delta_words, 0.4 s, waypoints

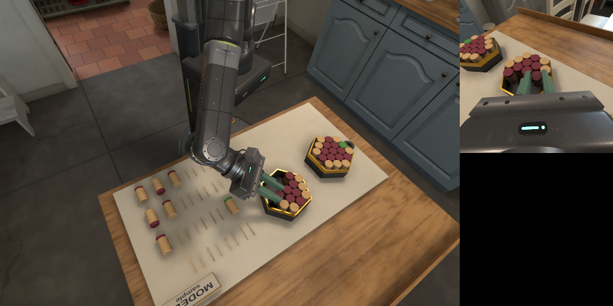R 145 557 257, 83 50 -25, -29 0 -96, 22. Base. Camera 632, 4 83 56, 100 -4 0

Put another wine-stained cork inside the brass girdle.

R down 2 tipaway 0 open 15 B500500500
